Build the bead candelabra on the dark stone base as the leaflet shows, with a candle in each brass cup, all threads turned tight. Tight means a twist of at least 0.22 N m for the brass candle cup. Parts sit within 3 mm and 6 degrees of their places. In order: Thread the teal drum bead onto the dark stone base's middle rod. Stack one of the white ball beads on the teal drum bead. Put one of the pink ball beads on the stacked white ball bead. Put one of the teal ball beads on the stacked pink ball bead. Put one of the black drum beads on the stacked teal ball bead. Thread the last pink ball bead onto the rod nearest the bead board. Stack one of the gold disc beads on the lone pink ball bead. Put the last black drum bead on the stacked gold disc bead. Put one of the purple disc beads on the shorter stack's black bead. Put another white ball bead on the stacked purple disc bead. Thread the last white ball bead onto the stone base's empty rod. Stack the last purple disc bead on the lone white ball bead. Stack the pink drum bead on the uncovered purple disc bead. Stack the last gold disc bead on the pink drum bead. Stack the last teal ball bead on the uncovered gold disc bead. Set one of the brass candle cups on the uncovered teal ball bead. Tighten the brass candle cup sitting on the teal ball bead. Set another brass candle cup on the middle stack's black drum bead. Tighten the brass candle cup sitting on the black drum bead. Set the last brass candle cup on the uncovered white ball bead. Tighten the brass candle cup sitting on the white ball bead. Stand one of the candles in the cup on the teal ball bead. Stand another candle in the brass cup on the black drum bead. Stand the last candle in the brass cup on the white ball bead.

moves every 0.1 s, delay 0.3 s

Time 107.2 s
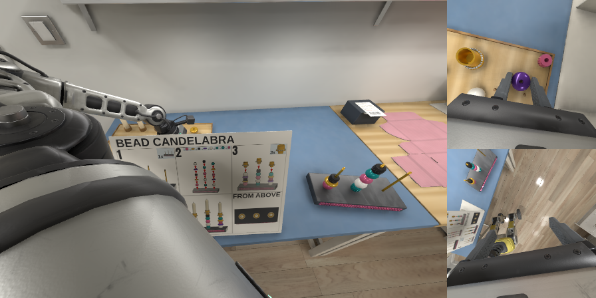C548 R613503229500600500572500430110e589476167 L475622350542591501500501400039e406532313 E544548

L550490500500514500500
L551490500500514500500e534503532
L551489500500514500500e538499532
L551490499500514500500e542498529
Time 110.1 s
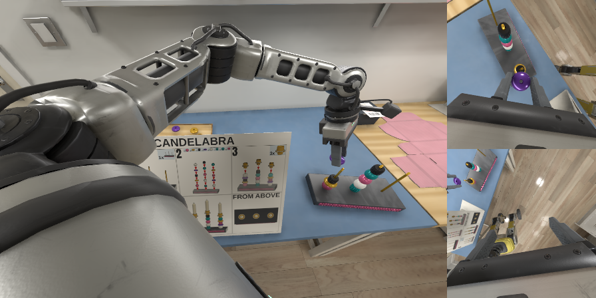C547 R613504229500600500572500430110e589477167 L587592319530591471431500427039e499530336 E544548

L505509495
L502509499
L500512500
L500517500
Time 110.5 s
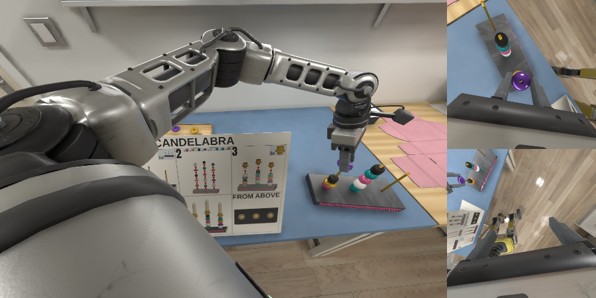C547 R613504229500600500572500430110e589477167 L592594315530591471431500427039e504531334 E544548

L500522500
L500526500
L500522500500500500512
L500510500
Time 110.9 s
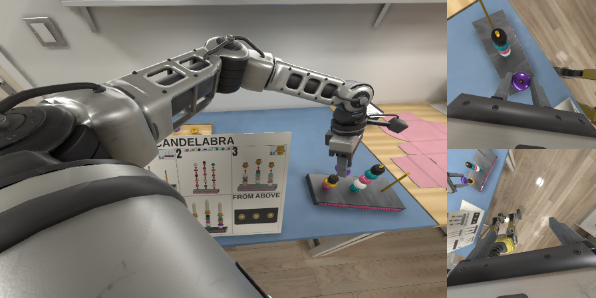C547 R613504229500600500572500430110e589477167 L592600315530591471431500427039e505534333 E544548

hold
hold
hold
hold
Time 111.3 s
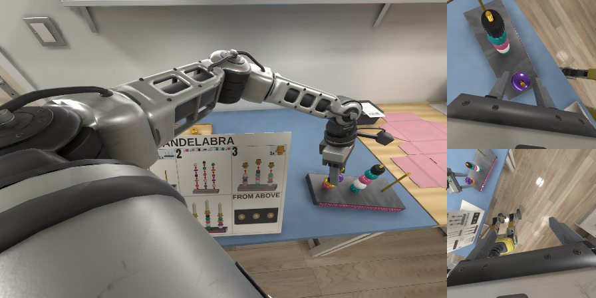C548 R613504229500600500572500430110e589477167 L592608315530591471431499427051e506539332 E544548

L493485506500502500500
L484471513500504500500
L472474519500507499500
L461485523500509500500
L456490526500509500500e463492516
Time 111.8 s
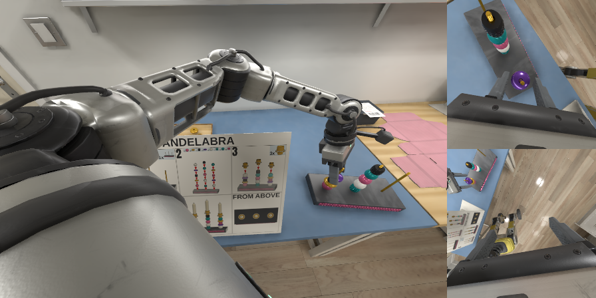C547 R613504229500600500572500430110e589477167 L591606316530591471431499428051e505537333 E544548

L455492527500509500500
L454492527499510501500
L453493526499510501494
L451495524500510501500
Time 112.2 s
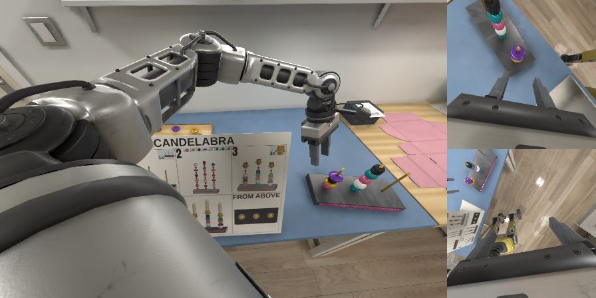C547 R613504229500600500572500430110e589477167 L575597326527591468423501437051e490532340 E544548

L450497522500510500500
L449499518500510500500
L448501515500509501500
L447503512500509501500e462499497
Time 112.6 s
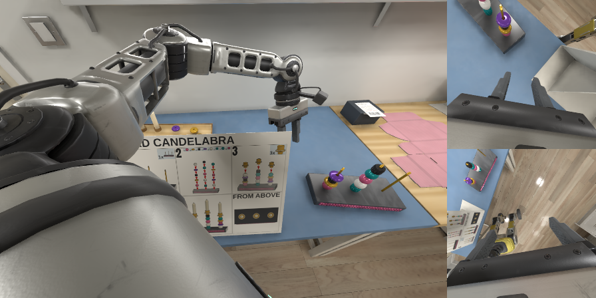C548 R613503229500600500572500430110e589476167 L554593337521591464414500449045e473531344 E544548

L446506508500510501500e462499494
L446509504500510501500e462500492
L447511500499509500500
L447511498499509500500
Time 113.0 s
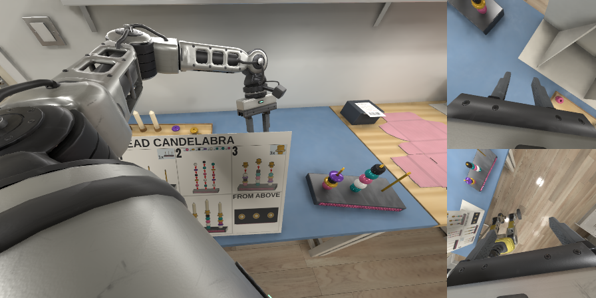C548 R613504229500600500572500430110e589476167 L531594344516591461407500462045e455532343 E544548

L446512497500510501500
L447513496500510501500
L447513495500510501500
L447513495500509501500
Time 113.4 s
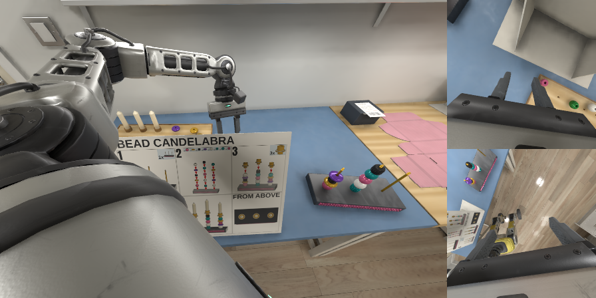C547 R613504229500600500572500430110e589477167 L507598345511591459403501476045e437533338 E544548

L447513496500509500500
L447513496500510500500
L447513496500510501500
L447513496500510501500
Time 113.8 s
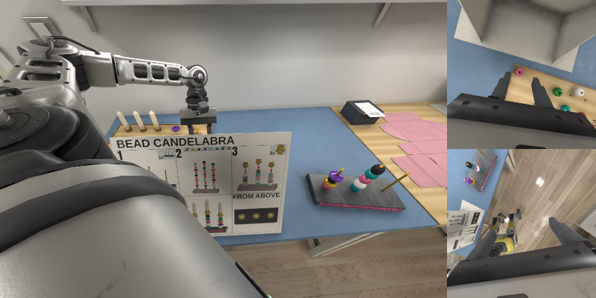C547 R613504229500600500572500430110e589477167 L483604343504591458400500491045e422534330 E544548

L447513496500509500500
L447513496500509500500e482498479
Re499500501 L448512496500510501500e484500479
L453511497500509501500
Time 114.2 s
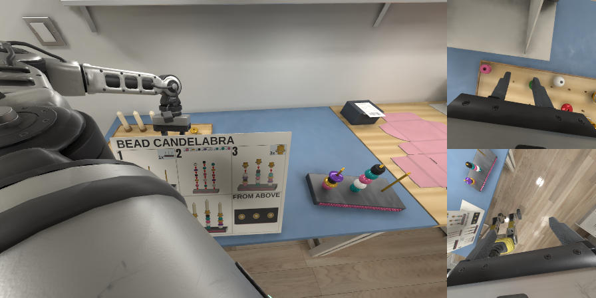C547 R613504229500600500572500430110e589477167 L459610341497591458400500506045e411533320 E544548

L462509498500507500500
L478505498
hold
L500500500
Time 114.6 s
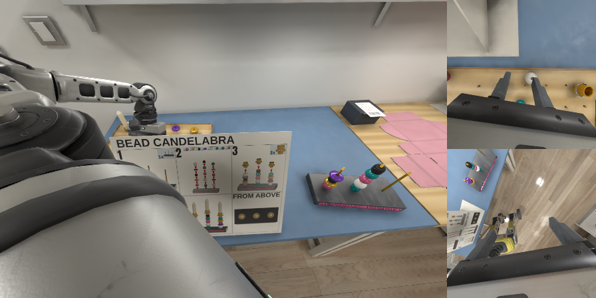C547 R613503229500600500572500430110e589476167 L437615340492591459402500520045e404532311 E544548

hold
L500502500
L500510501
L500519501
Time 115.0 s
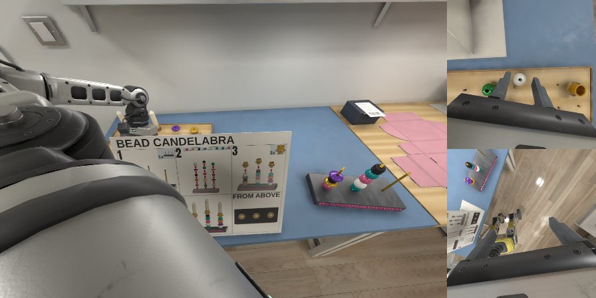C547 R613503229500600500572500430110e589476167 L431616339490591459403500523045e403531309 E544548

L500523500
L500521501
L500512501
L500503500500500500500
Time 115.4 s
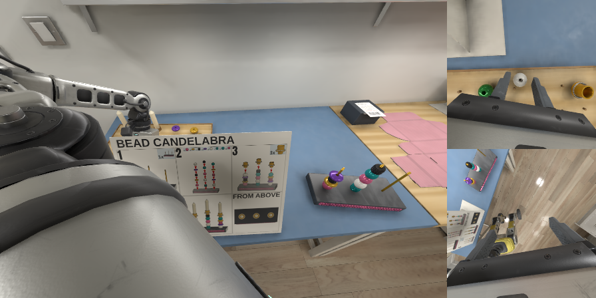C547 R613503229500600500572500430110e589476167 L431622339490591459403500523045e404531311 E544548

hold
L500500500500500500476
L500500500
hold
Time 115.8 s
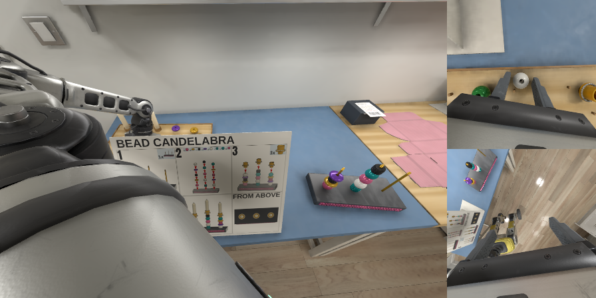C547 R613503229500600500572500430110e589476167 L431626339490591459403500523045e406532314 E544548

hold
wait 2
L504482500500498500500
L510465501500495500500
L523465502500493500500e495500494
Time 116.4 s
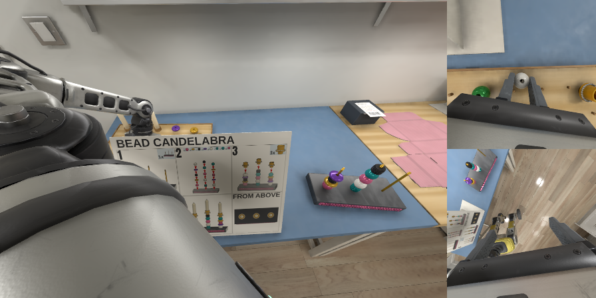C547 R613503229500600500572500430110e589476167 L431626339490591459403500523029e406532314 E544548

L537473503499492500500e504503505
L547480505499491500500e511503515
L551484506500490500500e515504520
L552486505500490500500
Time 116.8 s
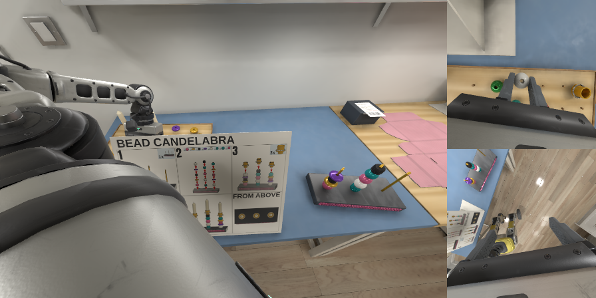C547 R613503229500600500572500430110e589476167 L439614340494591459401500515029e404531311 E544548

L552487505500491500500
L552487505500491499500
L553486506500490499500
L552486505500490499500
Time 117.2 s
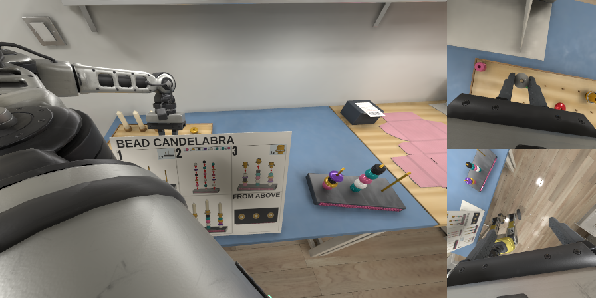C547 R613503229500600500572500430110e589476167 L461607342499591458400499501029e410533319 E544548

L552487504500491500500
L552488503500491500500e529496521
L552488501500490500500
L553489499501490499500
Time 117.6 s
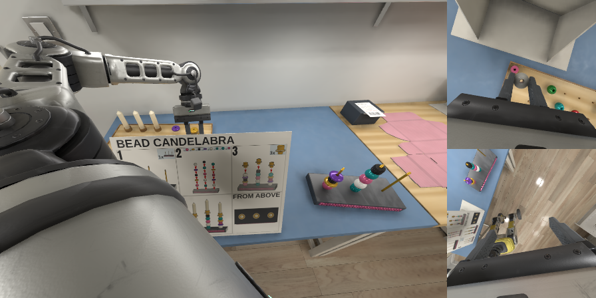C547 R613503229500600500572500430110e589476167 L484601344506591458401500486029e421533329 E544548

L553490498501490499500
L553491496500491499500
L553492494500491500500e536496512
L552493492500490500500e536495510
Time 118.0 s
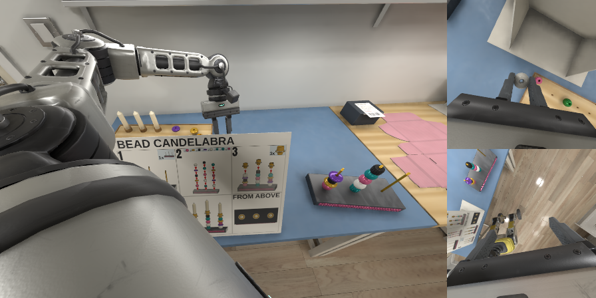C547 R613504229500600500572500430110e589476167 L508596345512591460404500472029e435533337 E544548

L552493490500490499500e536496506
L551495488500491499500e537497505
L551495486501491500500
L551496484501490500500
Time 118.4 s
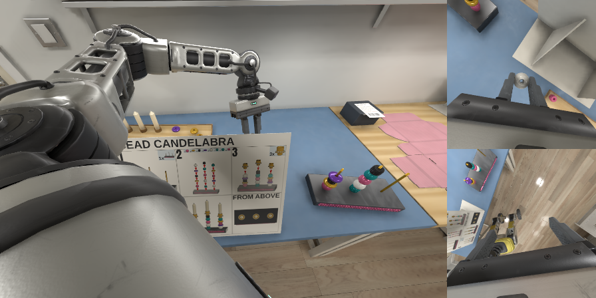C547 R613504229500600500572500430110e589476167 L531593341517591461409499458029e452532343 E544548

L551498482500490499500
L549499481500491499500
L548500479500491499500
L548500477500490500500
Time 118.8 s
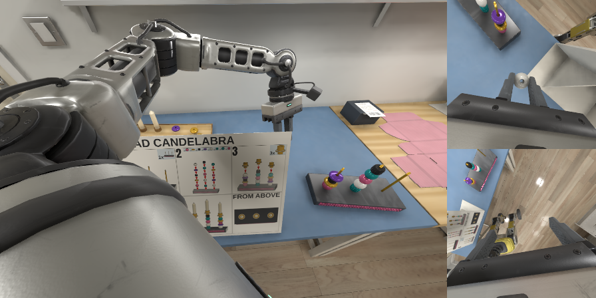C547 R613504229500600500572500430110e589476167 L554590335522591465417499445029e469530344 E544548

L547501477500490500500
L541501479501492499500e536496487
L533501483501493499500
L519500491
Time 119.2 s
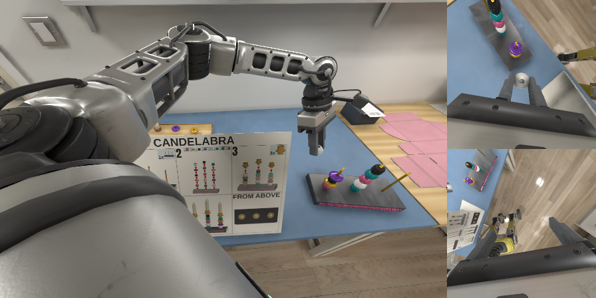C547 R613504229500600500572500430110e589476167 L576590325527591468426499433029e487530341 E544548

hold
hold
hold
hold
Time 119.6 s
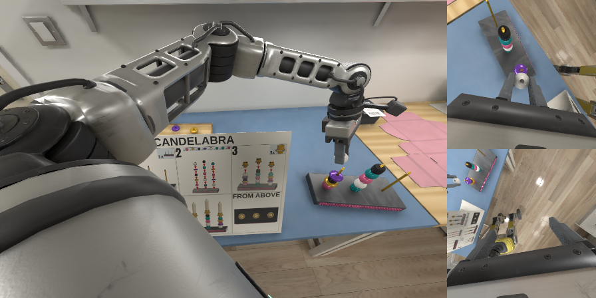C547 R613503229500600500572500430110e589476167 L588590319530591471431500427029e500529336 E544548

hold
L507502493
L513504487
L511507489
L504510496
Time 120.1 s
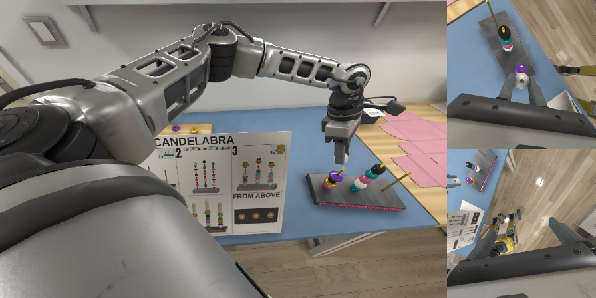C547 R613503229500600500572500430110e589476167 L588591319531591471431500427029e500529336 E544548

L501512499
L500514501
L500520500
L500524500500500500513
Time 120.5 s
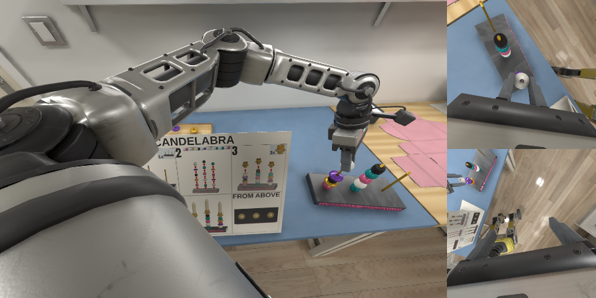C547 R613503229500600500572500430110e589476167 L592594315530591471431500428029e504531334 E544548

L500516500
hold
L500500500
hold
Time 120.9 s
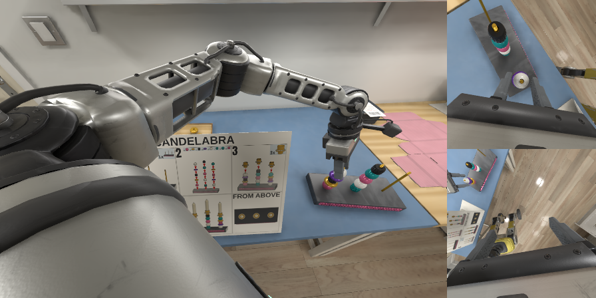C547 R613503229500600500572500430110e589476167 L592603315530591471431500428042e505535333 E544548

hold
L493484507500499500500
L484468515500498500500
L475466523500496500500
L469474529499495500500
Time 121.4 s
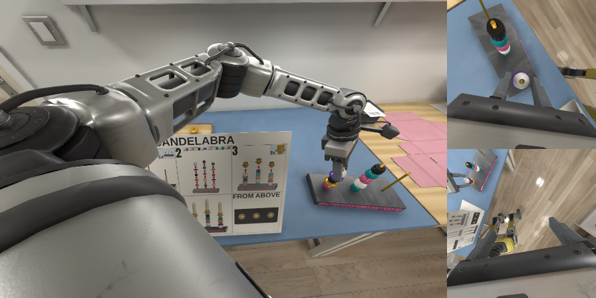C547 R613503229500600500572500430110e589476167 L591603315530591471431500428042e505536333 E544548

L466478532499494500500
L465480532500494500500e463487511
L470483528500496500500e469488507
L476487522500497501500e477493504
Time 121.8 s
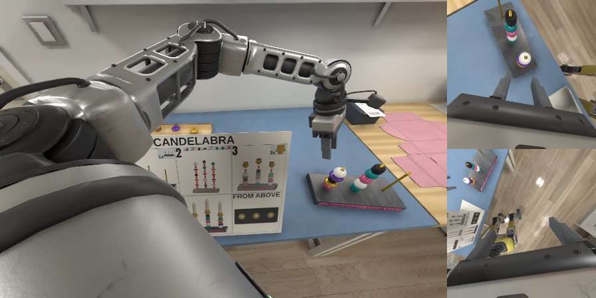C547 R613503229500600500572500430110e589476167 L580589327533591473436500423042e493529339 E544548

L486493512500498501500
hold
hold
hold
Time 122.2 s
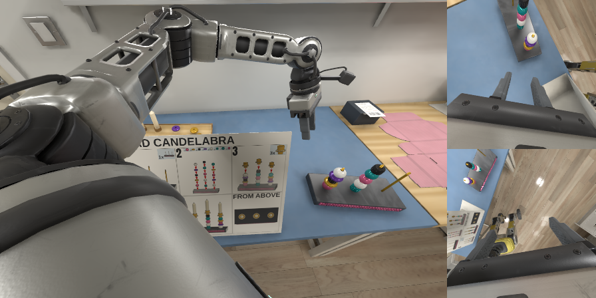C547 R613504229500600500572500430110e589476167 L568582338534591475441500419042e478525343 E544548

B499500496
B494500485
B488500468
L500499498 B482501453
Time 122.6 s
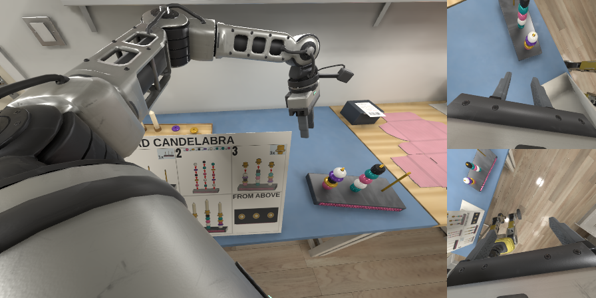C547 R613503229500600500572500430110e589476167 L567582338534591475441500419042e477524343 E544548

R500500497 L501499498 B478501442
B476501436
B475502435
L500500500 B476502438
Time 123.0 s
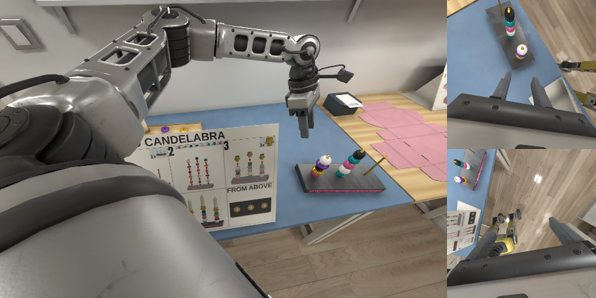C548 R613504229500600499572500430110e591476170 L567582338534591475441500419042e475525343 E544548

R499499500 B480501445
B484501456
B490500471
R500500502 L499500501 B496500487
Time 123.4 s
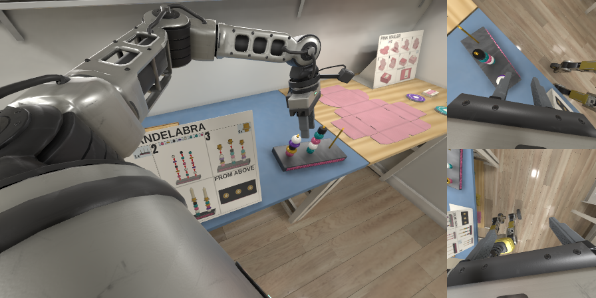C547 R614504229500600500572500430110e591476170 L568582338534591475441500419042e476525343 E544548

R500500503 L499500502 B507500491
B520500479
R502501502 L502502501 B534499461
R503502500 B545498446
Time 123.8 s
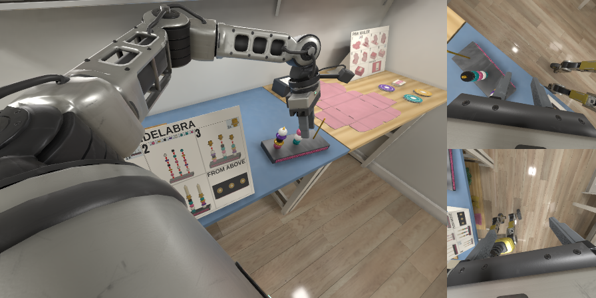C547 R614503229500600500572500430110e589476167 L568582338534591476442500419042e478524343 E544548

L503501499 B552497438
B554497436
R501500499 B552497439
B545497447
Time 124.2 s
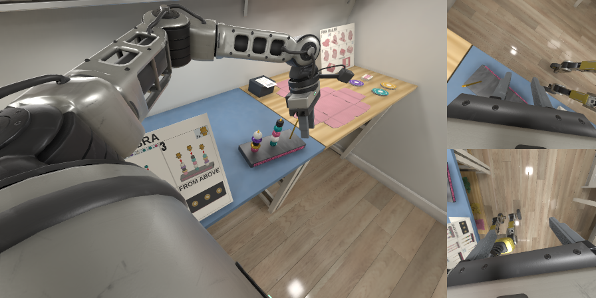C547 R613503229500600500572500430110e588476167 L568582338534591475441500419042e473525340 E544548

B534498459
R498499499 L498499499 B520499475
B506500492
R497499500 L497498500 B500500508
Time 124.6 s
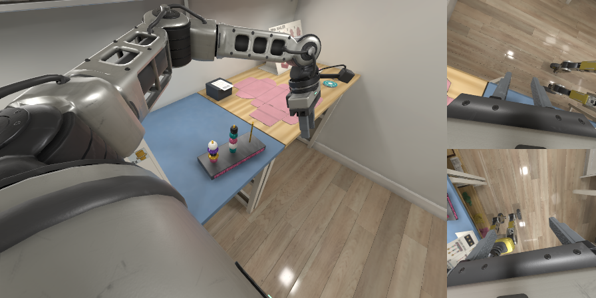C548 R613504229499600499572500430110e588476167 L568582338534591475441500419042e474524341 E544548

B500500521
B503500533
R501501503 L500502502 B505500543
B507500552
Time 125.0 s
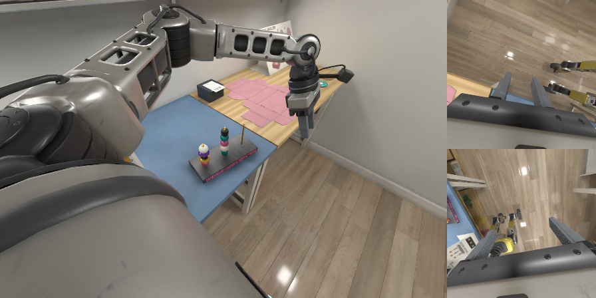C547 R613503229500600500572500430110e589476167 L568582338534591476441500419042e479525343 E544548

B507501560
L499500500 B508501567
B508500572
B508500575
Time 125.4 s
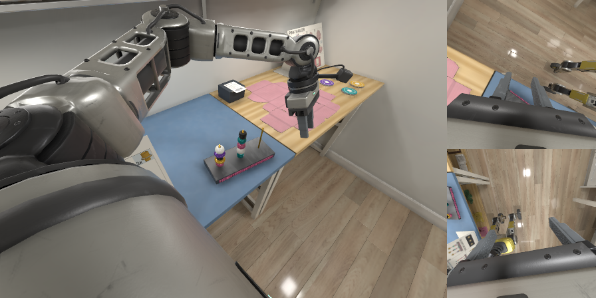C547 R613504229500600500572500430110e588476165 L567582338534591475442500419042e480525343 E544548

R500500500 B508501575
B508501573
B507500569
B507500564
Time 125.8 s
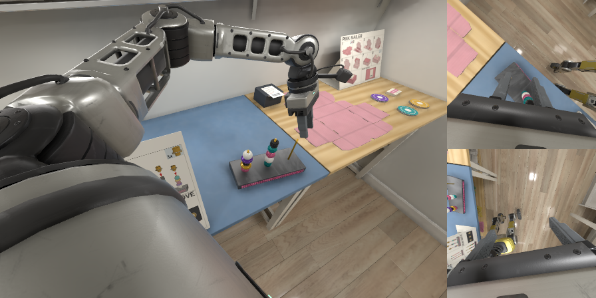C547 R613504229500600499572500430110e587476164 L567582338534591475442500419042e480525343 E544548

B506500556
B505501547
R500500499 B504501537
B503500526
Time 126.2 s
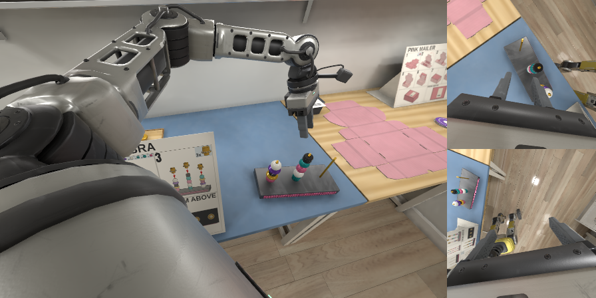C547 R613504229500600499572500430110e588476165 L567582338534591475441500419042e479525343 E544548

L501500499 B501500513
R501500498 L502500499
hold
hold
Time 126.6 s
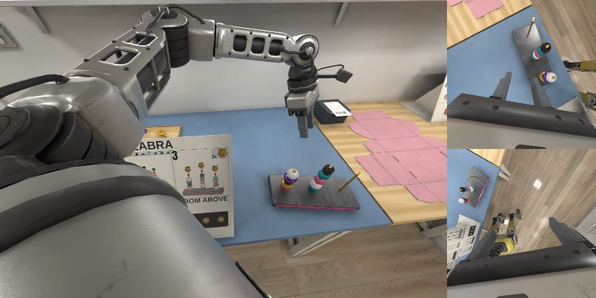C548 R613503229500600499572500430110e589476167 L567582338534591475441500419042e478525343 E544548

L500500500
hold
hold
L481502503
L461504507500499500500
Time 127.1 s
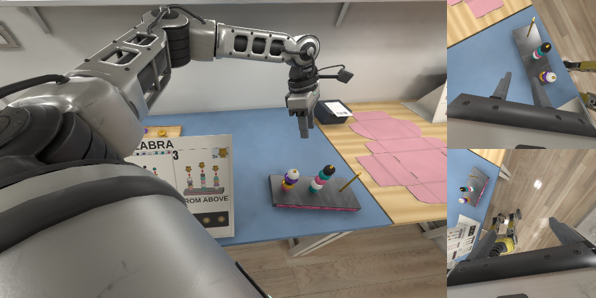C548 R613503229500600500572500430110e589476167 L567582338534591475441500419042e477525343 E544548

L451505510500498500500
L449506510500498500500
L449507509
L449508509500499500503
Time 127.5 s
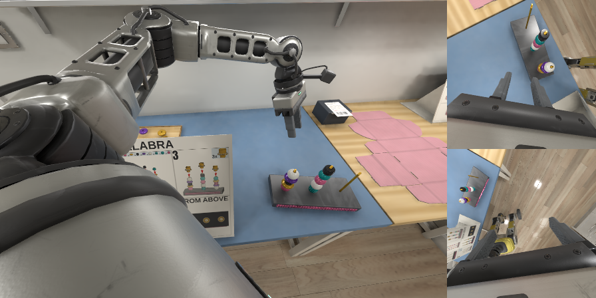C547 R613503229500600500572500430110e589476167 L556583340535591476442500418042e469525344 E544548

L448508510
L448508510499498501500
L449509509
L450510509500499501500
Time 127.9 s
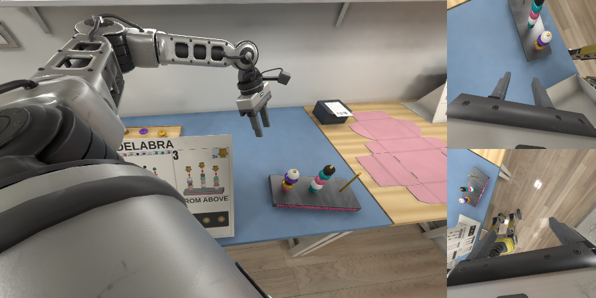C547 R613503229500600500572500430110e589476167 L533586344536591477444501417045e447528341 E544548

L450511510500499500500
L449511510500498500500
L449512509
L450512509500499501500
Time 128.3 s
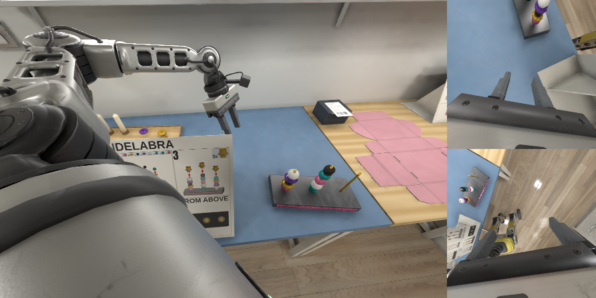C547 R613503229500600500572500430110e589476167 L510591349536591478446500416045e427531333 E544548

L450513510500498501500
Re500500500 L450514510e480505478
L450514510499499500500e483506479
L451514510500498500500
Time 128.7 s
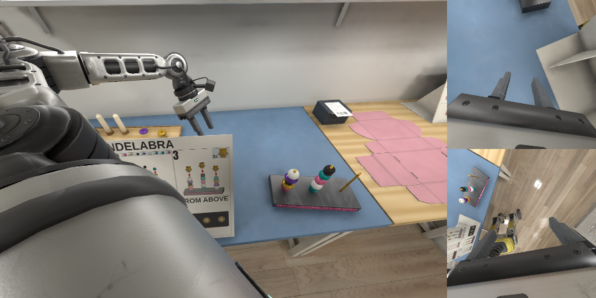C547 R613503229500600500572500430110e589476167 L488596353536591479448501414045e413533322 E544548

L450516510500498501500
L451516510
L451516510500498500500
L451517509e496503493
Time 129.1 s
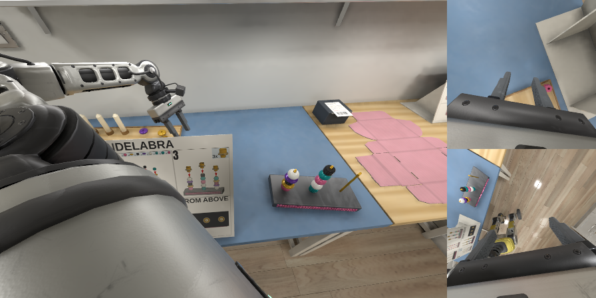C547 R613503229500600500572500430110e589476167 L465602357537591479451500413045e405534313 E544548

L451518509500498501500e498504496
L453518510
L458516509500499500500
L466513507500499500500
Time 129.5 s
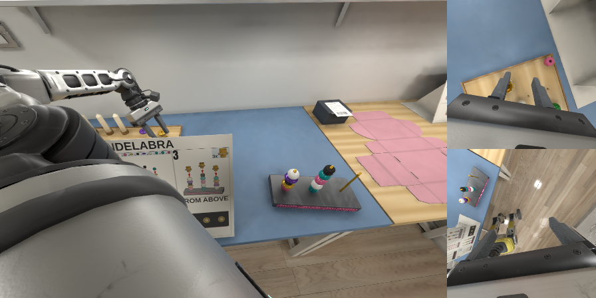C547 R613503229500600500572500430110e589476167 L443610362538590480453500412045e403535308 E544548

L481508504
hold
L500500500
hold
